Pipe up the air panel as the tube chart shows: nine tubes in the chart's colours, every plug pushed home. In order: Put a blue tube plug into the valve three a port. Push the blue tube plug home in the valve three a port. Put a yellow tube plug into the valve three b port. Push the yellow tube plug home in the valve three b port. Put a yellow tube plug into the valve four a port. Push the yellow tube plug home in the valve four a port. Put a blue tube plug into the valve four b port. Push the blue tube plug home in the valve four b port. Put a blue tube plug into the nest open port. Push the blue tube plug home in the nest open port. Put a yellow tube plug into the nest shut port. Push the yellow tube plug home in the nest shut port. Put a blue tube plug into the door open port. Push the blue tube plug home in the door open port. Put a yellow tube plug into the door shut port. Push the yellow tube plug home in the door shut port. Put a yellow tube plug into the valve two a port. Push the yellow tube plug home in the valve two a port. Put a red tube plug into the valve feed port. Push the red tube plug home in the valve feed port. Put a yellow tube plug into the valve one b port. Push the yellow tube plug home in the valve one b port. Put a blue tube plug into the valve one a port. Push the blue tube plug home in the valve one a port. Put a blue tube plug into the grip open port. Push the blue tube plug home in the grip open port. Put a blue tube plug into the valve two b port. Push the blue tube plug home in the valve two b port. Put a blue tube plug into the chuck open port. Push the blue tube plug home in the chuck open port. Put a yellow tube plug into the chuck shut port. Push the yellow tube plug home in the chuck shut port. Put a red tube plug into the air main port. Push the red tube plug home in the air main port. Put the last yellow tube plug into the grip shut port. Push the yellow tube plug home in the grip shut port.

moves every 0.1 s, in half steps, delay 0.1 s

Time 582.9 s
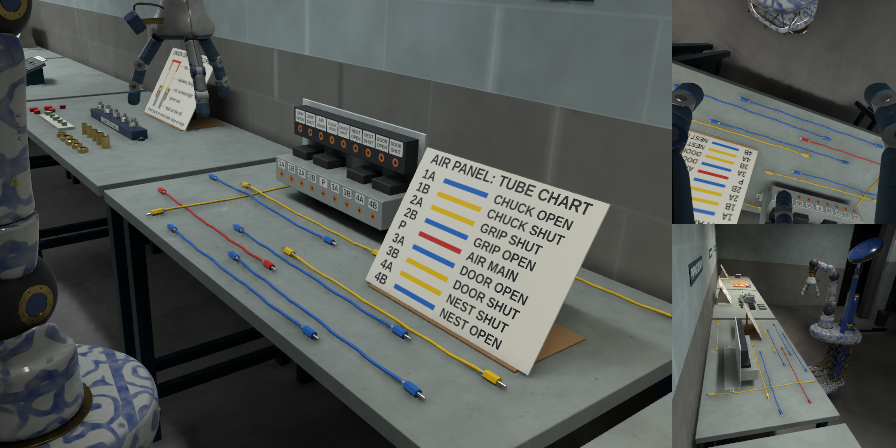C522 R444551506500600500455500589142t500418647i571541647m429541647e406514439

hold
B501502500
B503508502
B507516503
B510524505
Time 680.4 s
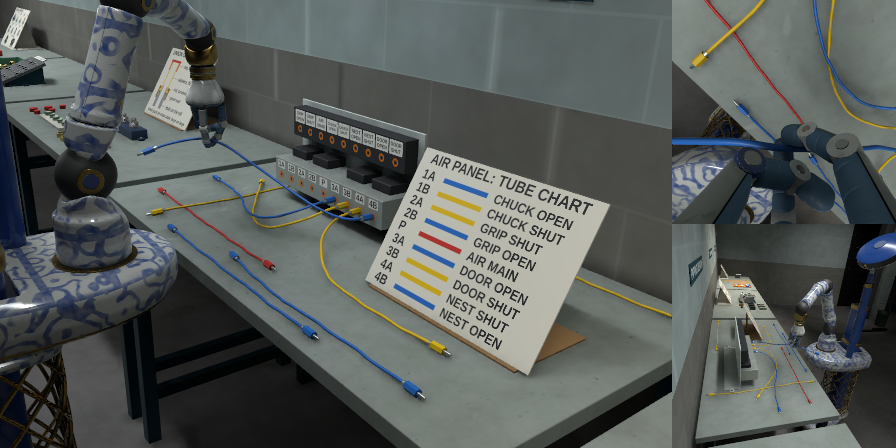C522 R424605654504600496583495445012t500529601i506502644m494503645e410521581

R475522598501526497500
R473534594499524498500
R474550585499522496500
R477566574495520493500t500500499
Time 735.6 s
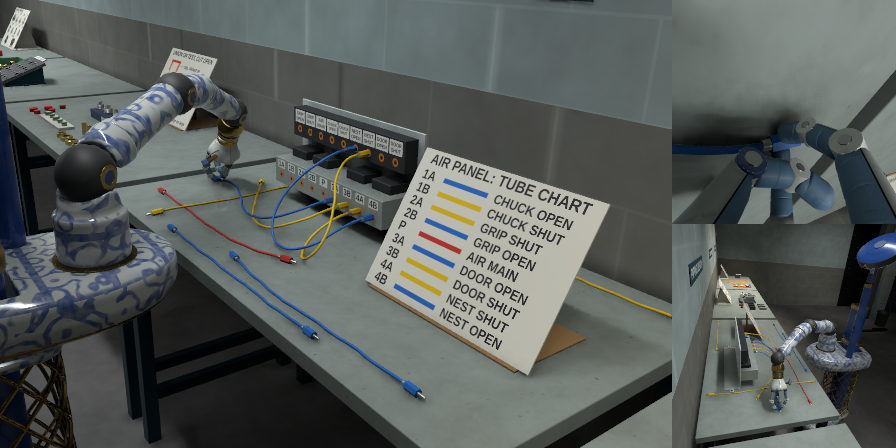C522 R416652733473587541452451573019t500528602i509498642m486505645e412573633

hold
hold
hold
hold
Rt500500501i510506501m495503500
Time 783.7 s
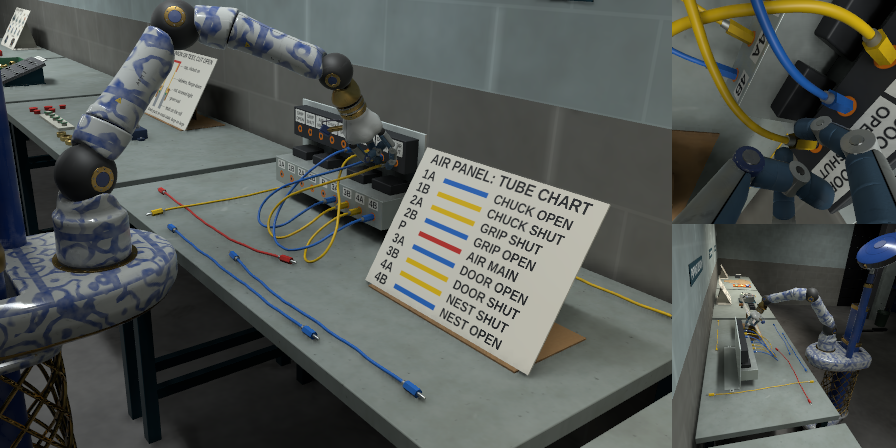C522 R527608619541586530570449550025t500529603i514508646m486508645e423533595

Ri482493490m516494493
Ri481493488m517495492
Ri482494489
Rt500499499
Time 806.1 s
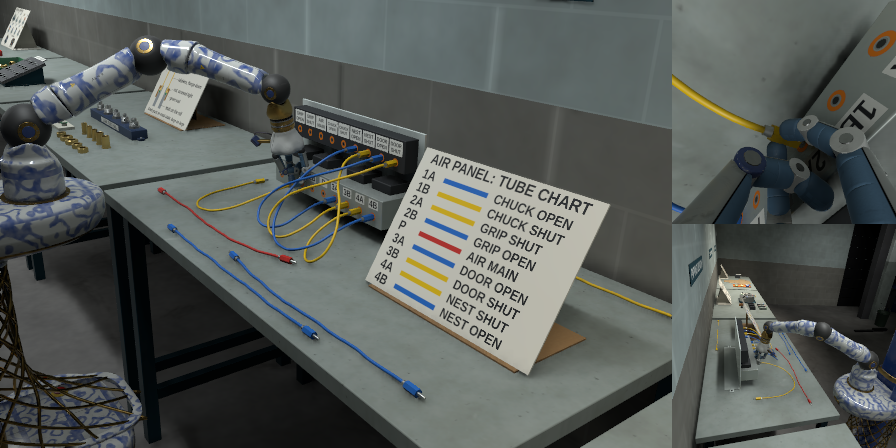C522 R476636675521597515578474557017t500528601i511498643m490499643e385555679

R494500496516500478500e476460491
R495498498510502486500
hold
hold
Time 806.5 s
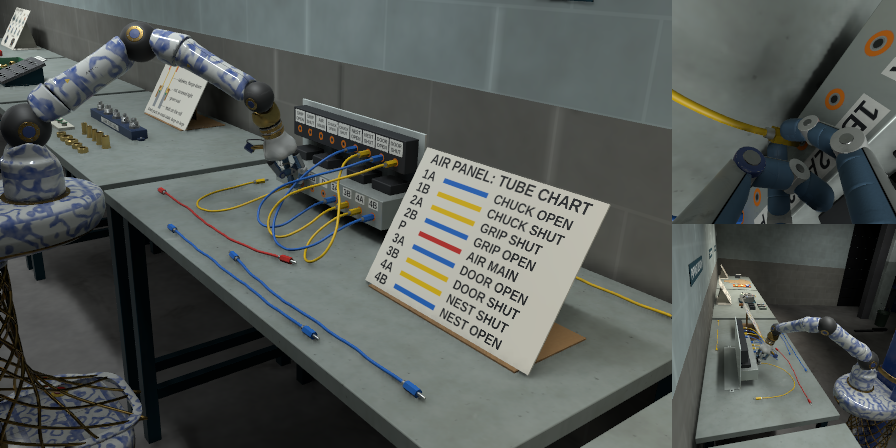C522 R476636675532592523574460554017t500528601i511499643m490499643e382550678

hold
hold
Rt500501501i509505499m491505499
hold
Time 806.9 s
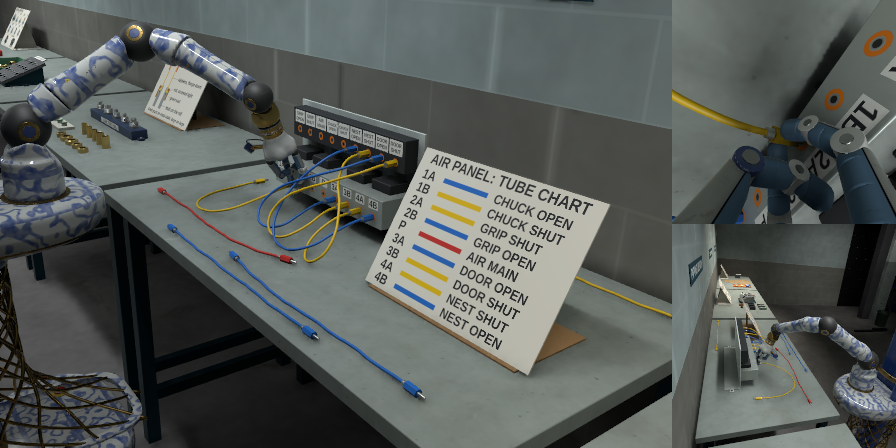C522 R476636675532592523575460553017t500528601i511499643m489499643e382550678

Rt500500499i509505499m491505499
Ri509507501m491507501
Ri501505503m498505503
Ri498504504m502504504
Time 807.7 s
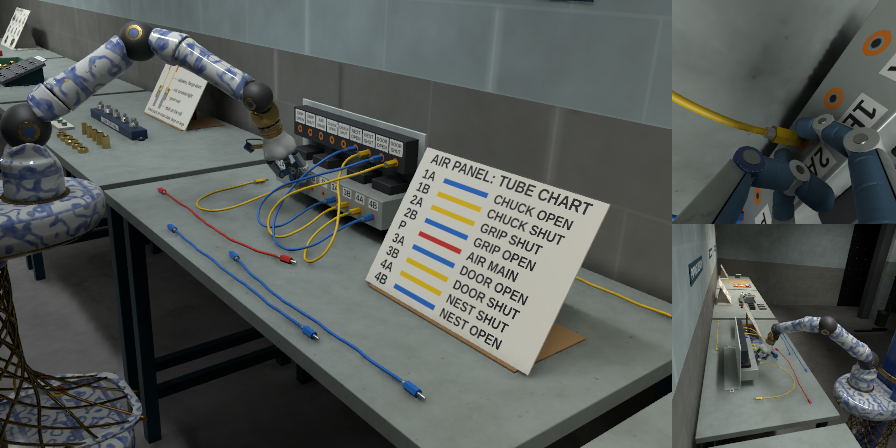C522 R476636675533592523574460553029t500528601i518509646m483509646e382550678

hold
R489504493506500492500
R480508486510500486500
R475508483510500486500
R481506488509500489500
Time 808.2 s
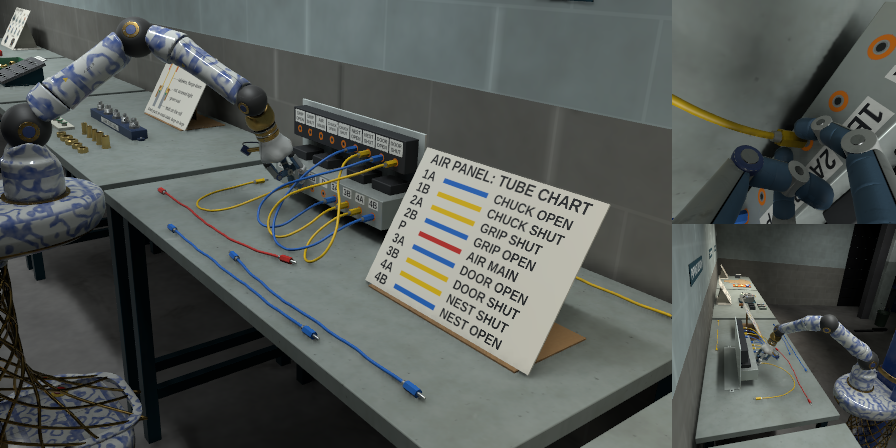C522 R473637673539588527572453551028t500528602i517509647m483509646e379545674

R489504493
hold
hold
hold
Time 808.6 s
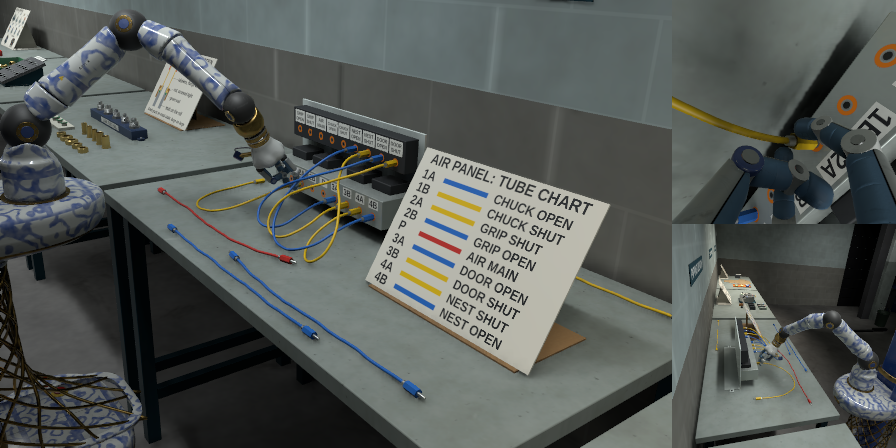C522 R472638672542586530570448550028t500528603i517509647m483509646e378543672

hold
hold
Ri485492495m515491494
Ri484491494
Ri485491493m515491493
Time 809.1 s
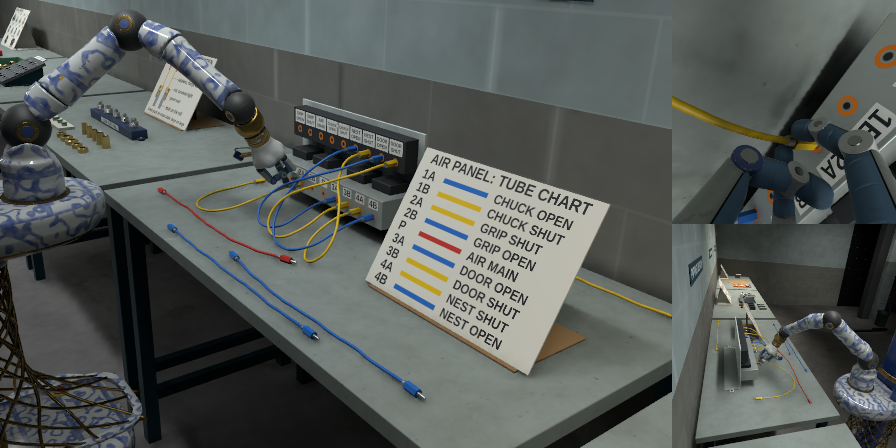C522 R472638672542586530570449550020t500528603i512506645m489505645e378543672

Ri482492489m517493491
Ri481493488m518494489
Ri481494488
Rt500500499m517496490
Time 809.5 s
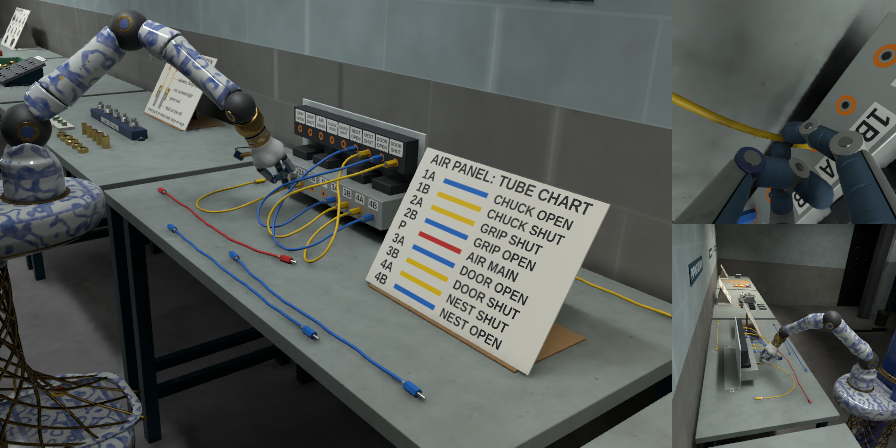C522 R472637672542586530570448550015t500528603i509502644m491502644e378543672

Rt500500498
Ri482495489
hold
hold
R505500502
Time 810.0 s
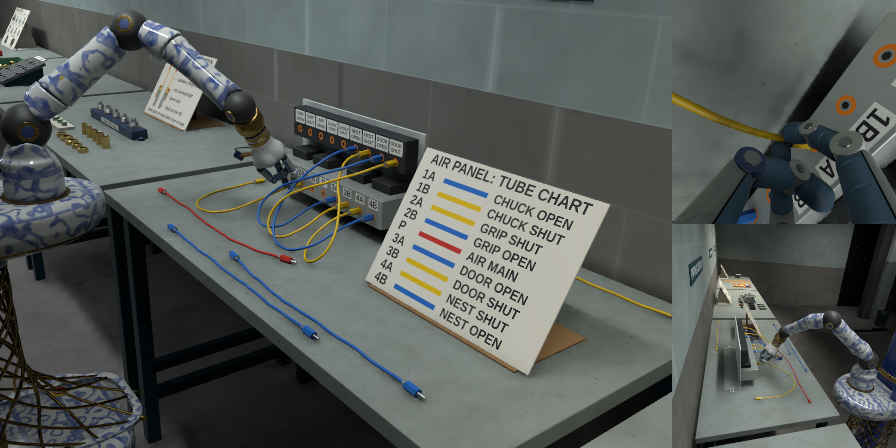C522 R472637672542586530570448550015t500528601i509502644m491502644e378543672

R511500509
R517500513
R520500514
R520500516t500500502
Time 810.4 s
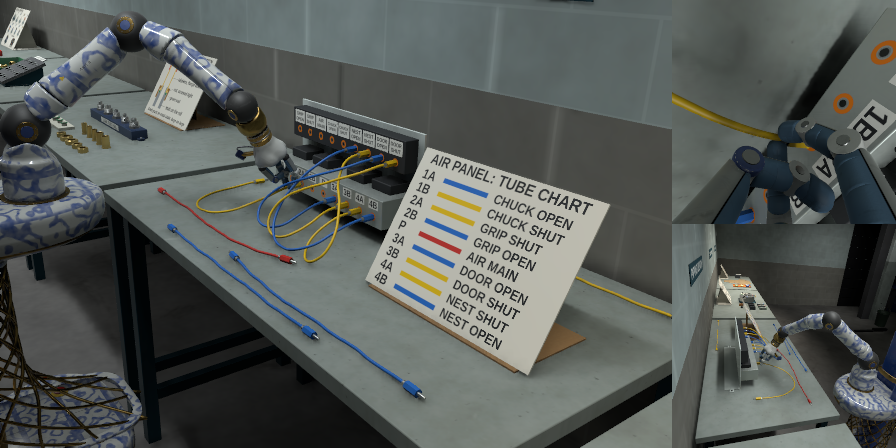C522 R473637673542586530570449550015t500528601i509497642m491497642e379544673

R522502516t500501500i483504493m516505494
R523502517t500500499i484507494m515508495
R523502517t500500499i482506493m517507494
hold
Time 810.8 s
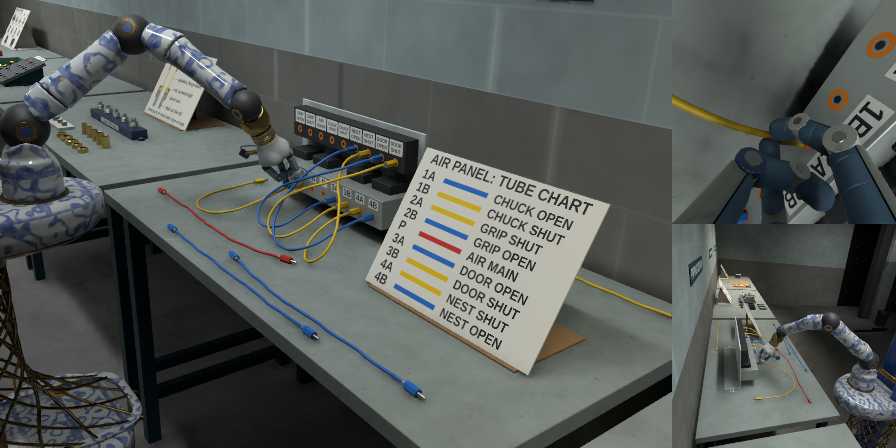C522 R475637674541586530570449550022t500528601i509489639m491489639e380546674

Rt500500501
hold
hold
R517502518
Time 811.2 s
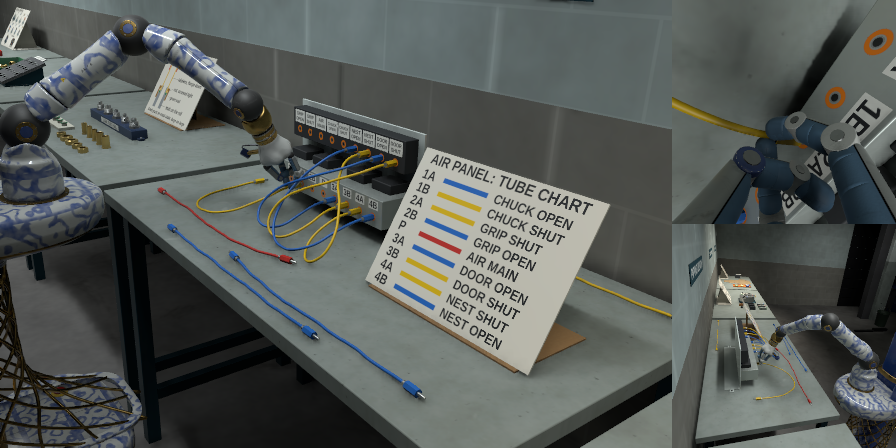C522 R476637674541586530570449550024t500528601i509487638m491487638e381546674

R519502519
hold
hold
hold
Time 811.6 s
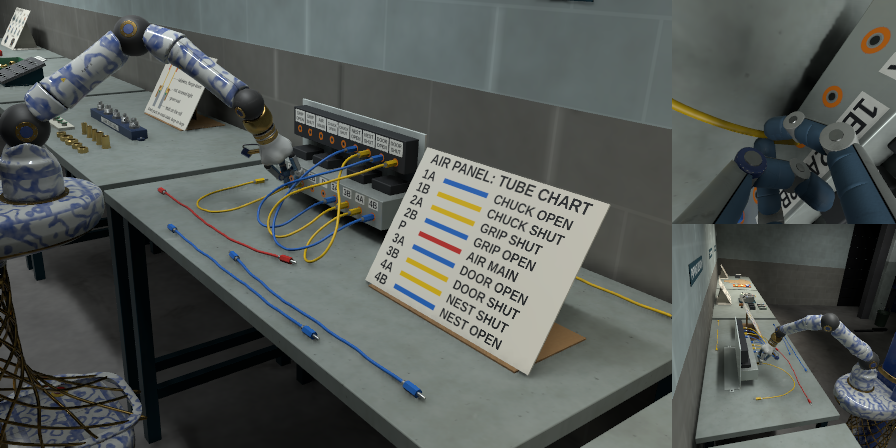C522 R476636675541586529570449550025t500528601i509486637m491486638e381546674

R517502518
R517502519
hold
hold
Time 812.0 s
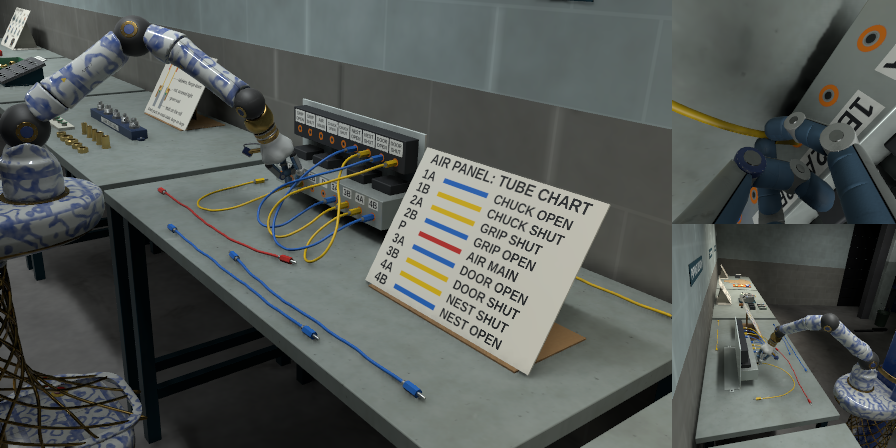C522 R477636675541586529570449550024t500528601i509486638m491487638e381547674

R513504514
R507506508
R493508498
R486510490
R486510490
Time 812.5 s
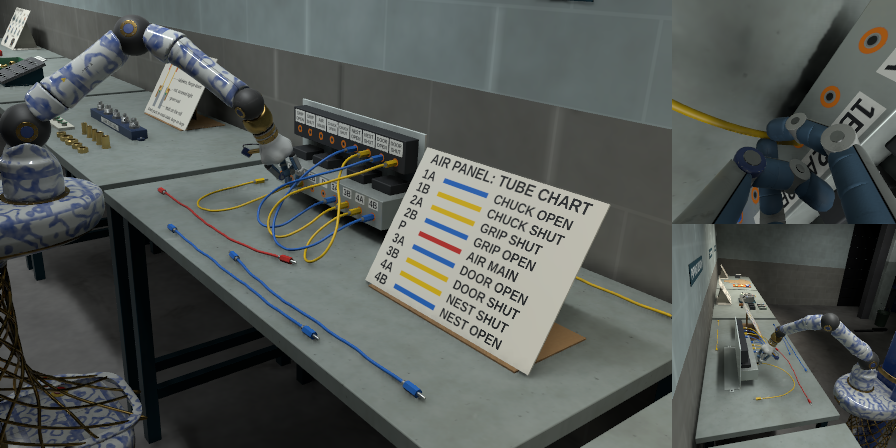C522 R475637674542586530570449550018t500528601i508492640m491492640e380545673

R490508495
R495506498
Ri483498490m518499491
hold
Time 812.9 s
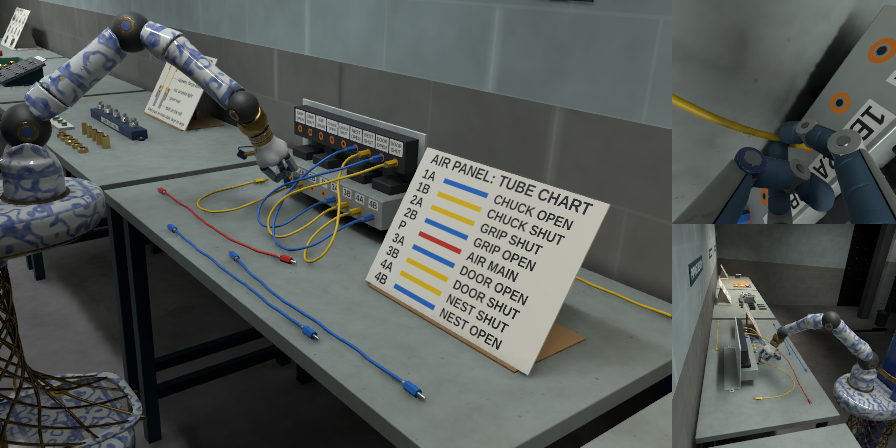C522 R474637673542586530570448550015t500528601i508499643m491499643e379544673

Rt500500501
Ri482496489
Rm518497490
hold
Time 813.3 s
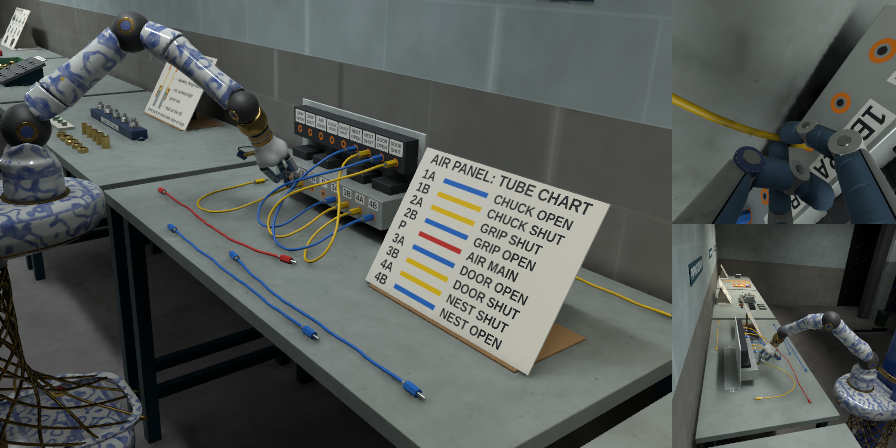C522 R474637673542586530570448550015t500528602i508499643m491499643e379544672

Ri509505499m491505499
Rt500500499
Rt500500498i509505499m491505499
Ri512507502m488507502
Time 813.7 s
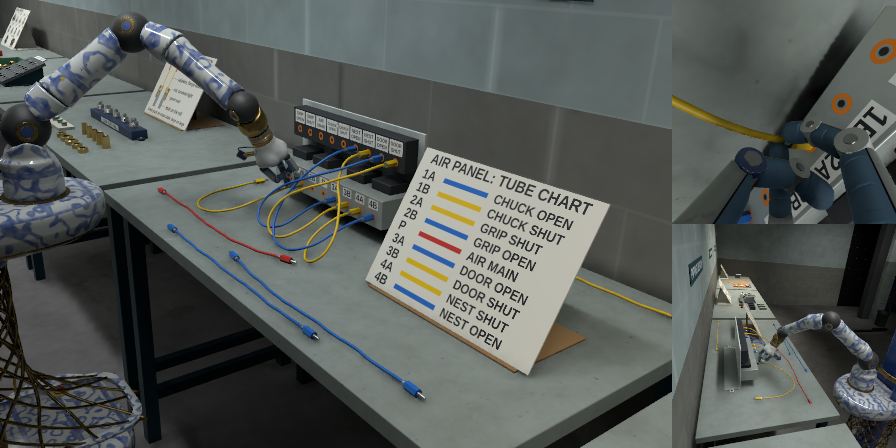C522 R474638673542586530570449550020t500528602i513502641m487502642e379544672

Ri504505504m496505504
Rt500500501i500504504m501504504
Ri496502503
Rt500500502m504501502
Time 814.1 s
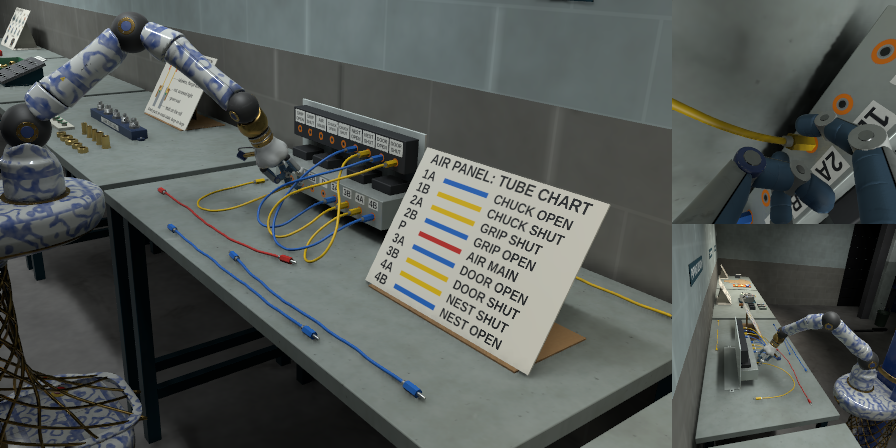C522 R474638673542586530570449550033t500528601i521508645m479509645e379544672

hold
hold
hold
R494484496
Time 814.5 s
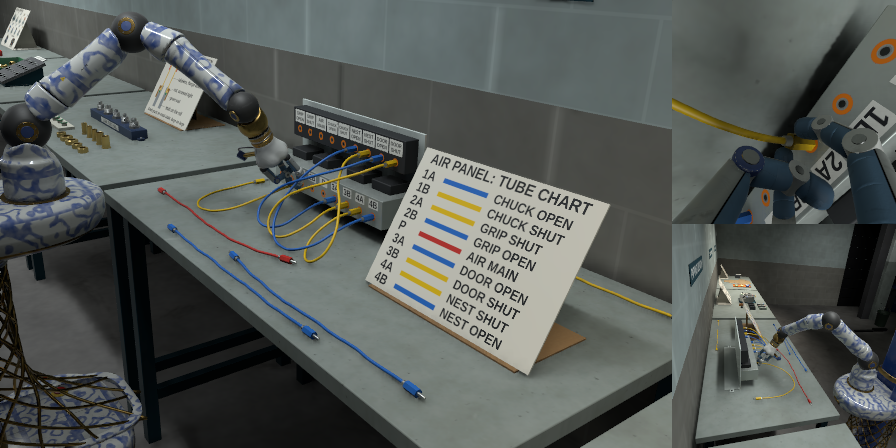C522 R474638673542586530570449550029t500528603i517509646m483510647e379544672

R486468490
R461454473499506503500e464462500
R437452454498512505500e446450497
R418462440498518505500e438444492
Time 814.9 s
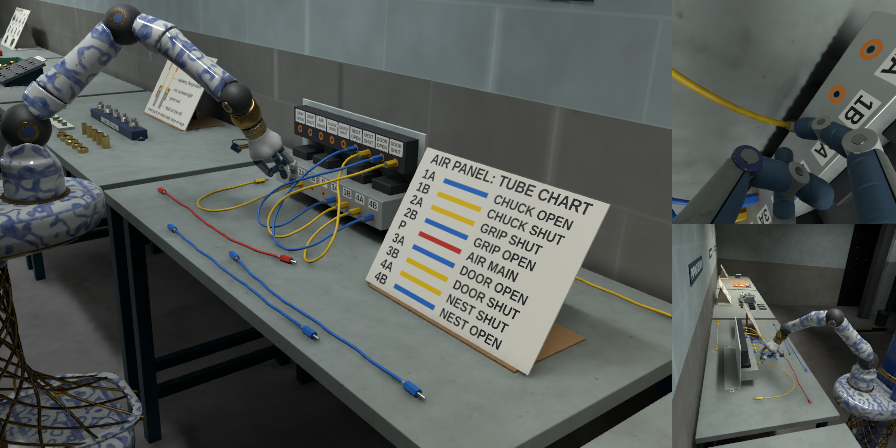C522 R466630668542586528572450547029t500528603i517509646m483510647e372537672

R408476430496522508500
R411486421497524510500
R420492411496526508500
R439498398497532503500
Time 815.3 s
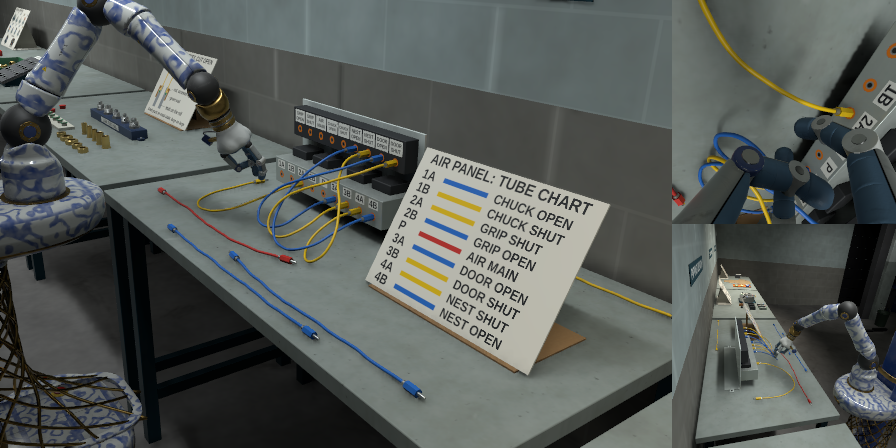C522 R451626654542588520580453537029t500528603i517509646m483510647e362528669

R457504388497536497500
R478512383497538492500e503496473
R497518380498536488500e522508473
R507520381499536485500
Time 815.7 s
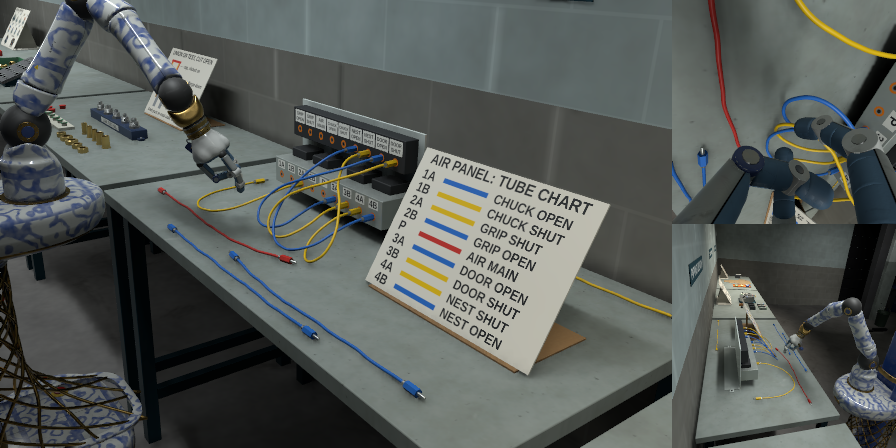C522 R444628627551586506585449514029t500528603i517509646m483510647e360525661

R514522383501536485500
R527526389502534482500
R546536400502532480500e565544467
R569544417498526482500
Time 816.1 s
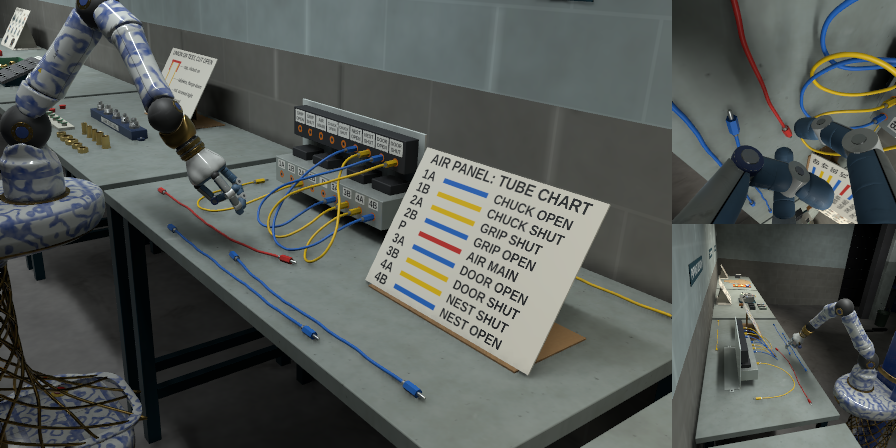C522 R449632606559580496580441495029t500528603i517509646m483510647e367529654

R584548437497518484500
R587546457497512486500
R579542471498510488500
R557530482497508491500
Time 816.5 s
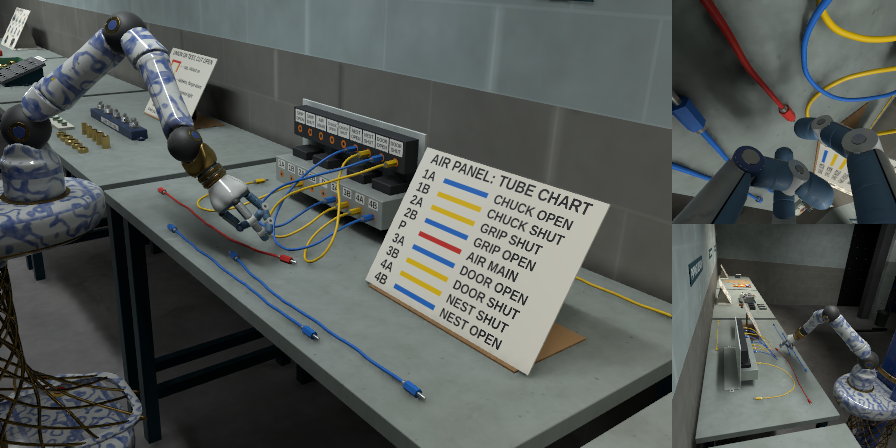C522 R467643593566574487572433485029t500528603i517509646m483510647e385546649

R537518491498504494500
R518506498499502496500
R506502500
hold
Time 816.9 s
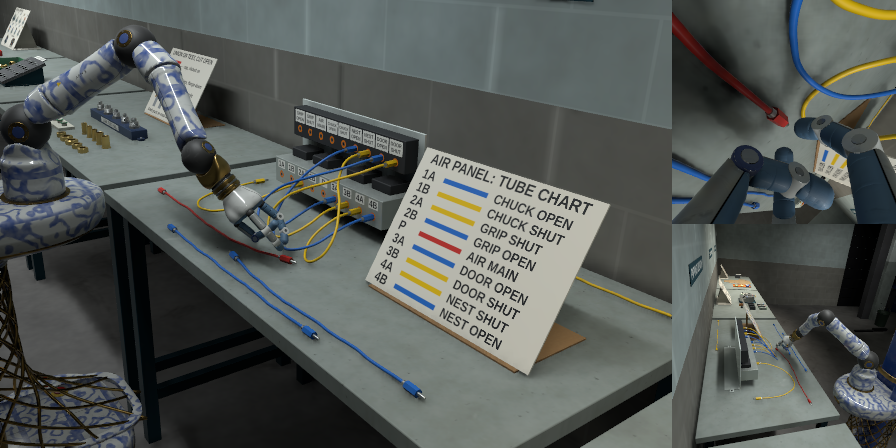C522 R472645592567572485570431484029t500528603i517509646m483510647e388550648

hold
R507510502504506511500
R511518502508514523500
R515522499509518526500
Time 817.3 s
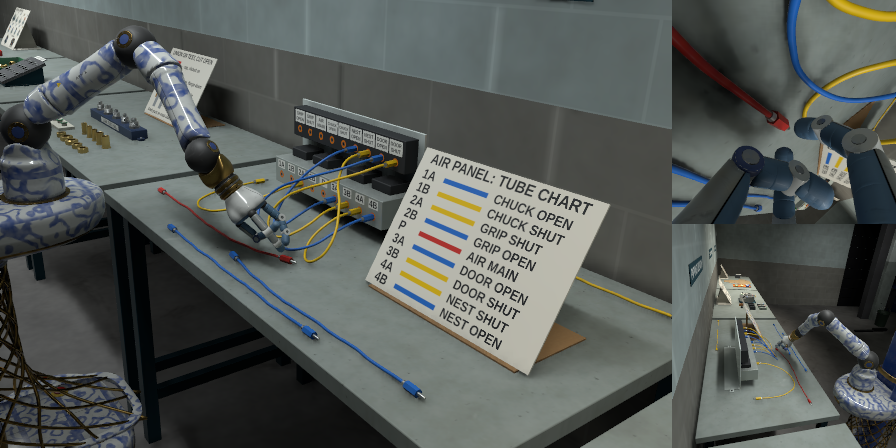C522 R473647592563576484573435481029t500528603i517509646m483510647e388550648

R511524502507516525500
R507522502504510518500
R503516501
R499508498501500502500
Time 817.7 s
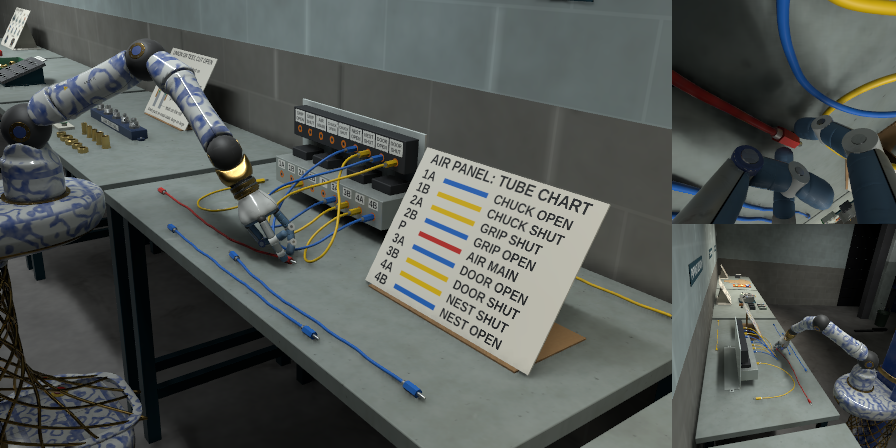C522 R474652592549585482580448471029t500528603i517509646m483510647e392557651

R498502501501500502500
hold
hold
R500500500i491496501m509495500
Ri483491492m518490490
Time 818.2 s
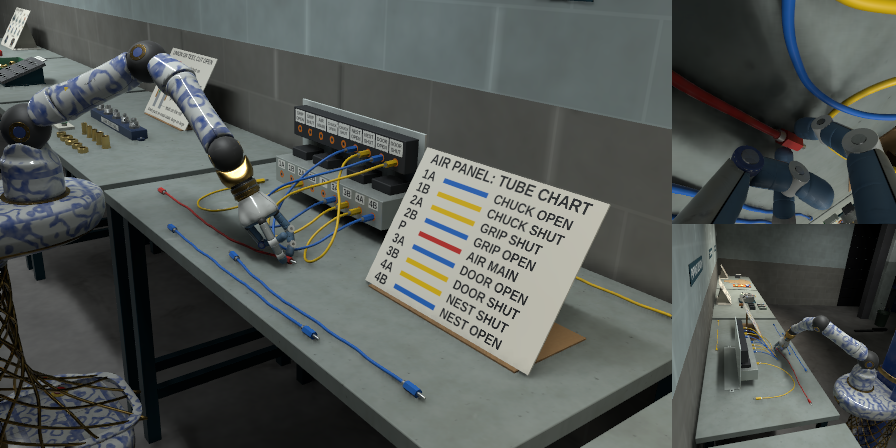C522 R474653592548586483581449471029t500528603i517509646m483510647e393558651

Ri482490490m518489489
Ri481490489m518490489
Ri480495488m520494488
Ri478499488m521497488
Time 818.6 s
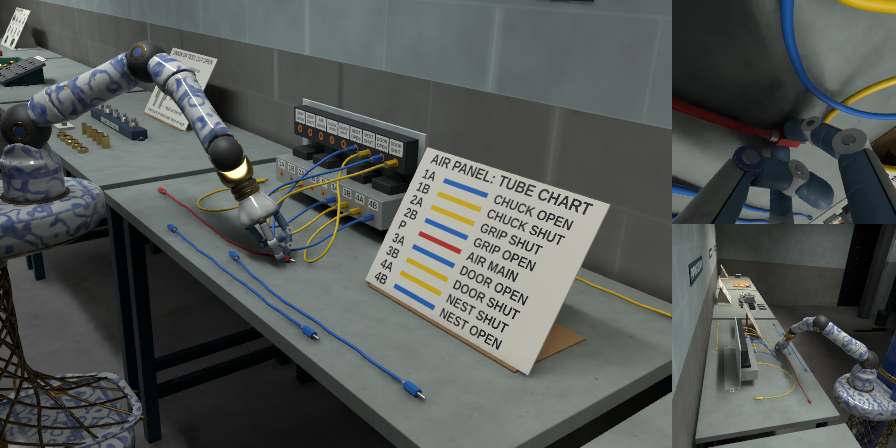C522 R474652592548586483581449471019t500528603i512501644m488502645e393558651

hold
Rt500500498
hold
hold
hold
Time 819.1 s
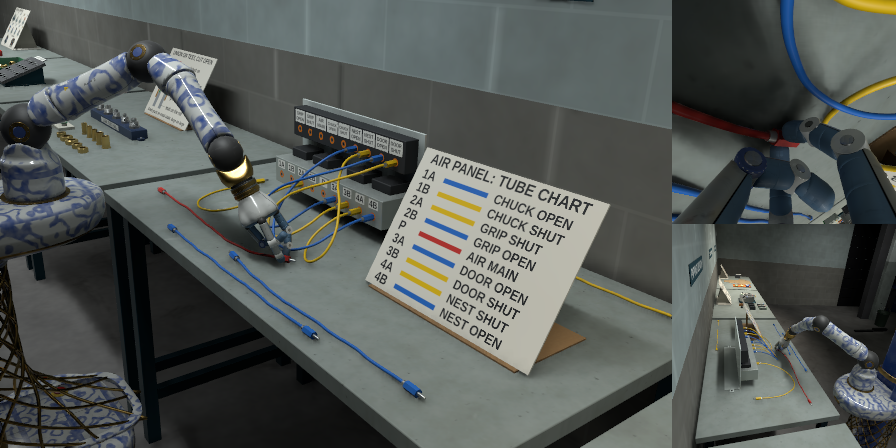C522 R474652592548586483581449471018t500528601i510501644m488502645e393558651

hold
R488492502
R470480504
R445462513501494502500
R426450524500488506500
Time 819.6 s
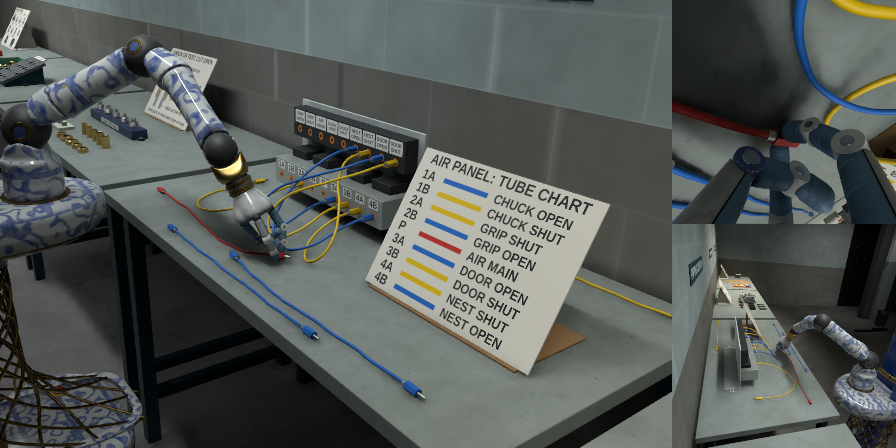C522 R468649593548586483581449472018t500528601i510501644m488502645e389552652

R411446535501472515500
R406448545502458523500e443434513
R412452556505450526500e446444515
R420454568504448524500e446450515
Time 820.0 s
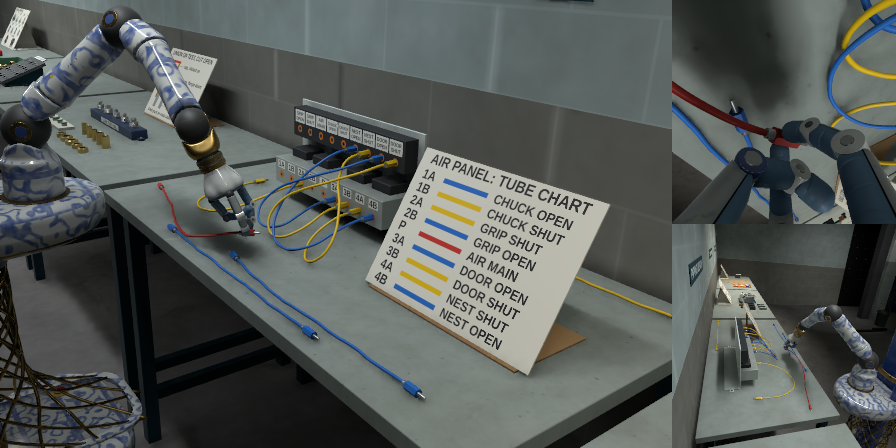C522 R449638603541591496591459495018t500528601i510501644m488502645e377537655

R438458585504448518500e445454517
R460464599501448510500
R491474609502446506500
R519480610501448504500
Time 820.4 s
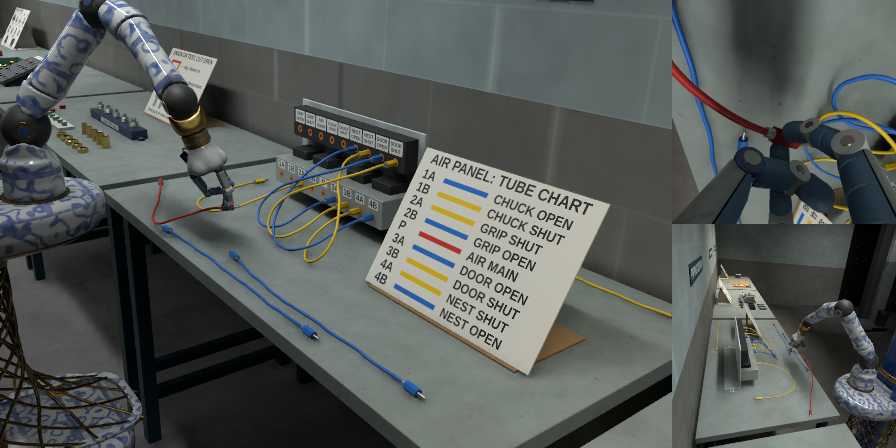C522 R440631620534594508590465525018t500528601i510502644m488502645e367529657

R553488598501458504500
R579494583499468503500
R603502558499478503500e565558524
R613508539499486503500
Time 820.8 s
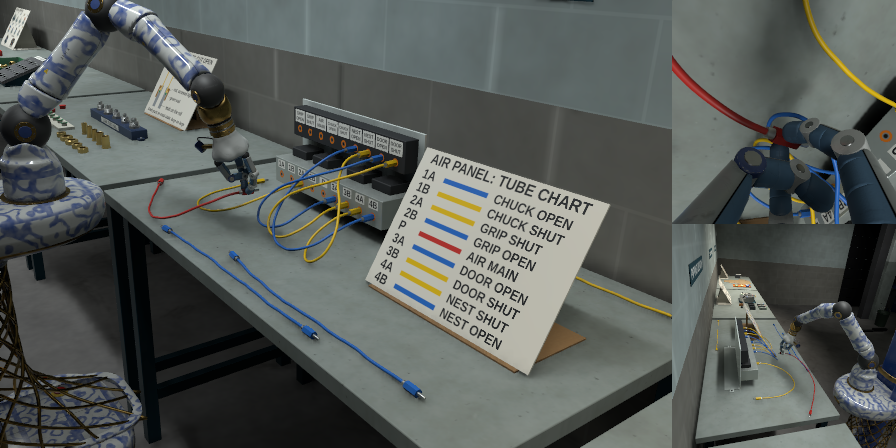C522 R452629639528595516581468549017t500528601i510502644m488502645e369531662

R618512529499490504500
R615516528499492503500
R600526531500494500500
R579534532
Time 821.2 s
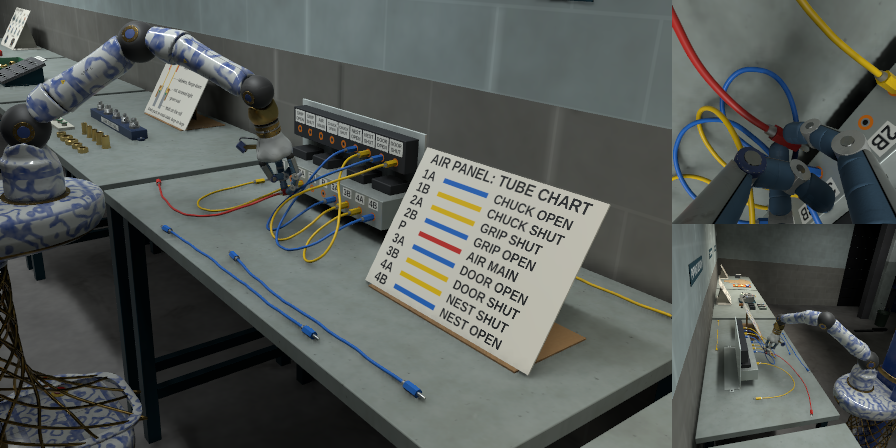C522 R475632646523596517578472556017t500528601i510502644m488502645e386548663

R553530526
R534522518
hold
R505504502
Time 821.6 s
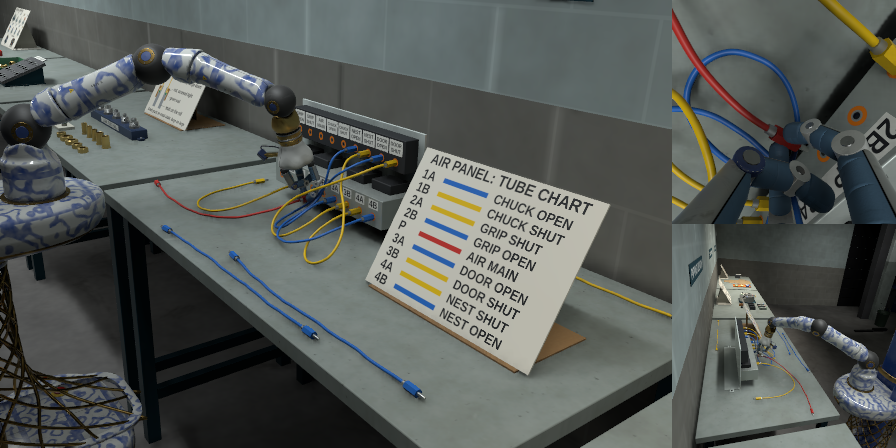C522 R485637651523596517578471556017t500528601i510502644m488501644e394561661

hold
hold
hold
hold
R506496504499494503500
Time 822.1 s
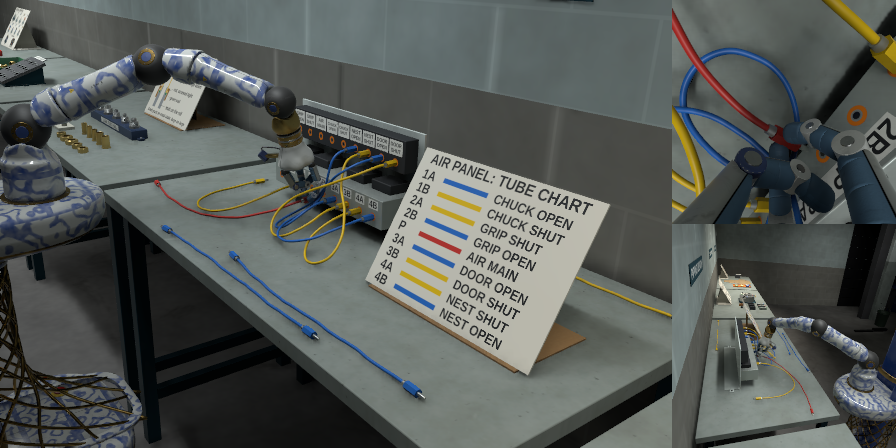C522 R485638651524596517578471556017t500528601i510502644m488501644e394561661

R510492509496488506500
R512494511496488508500
R512496511498492505500
R509500507499496503500
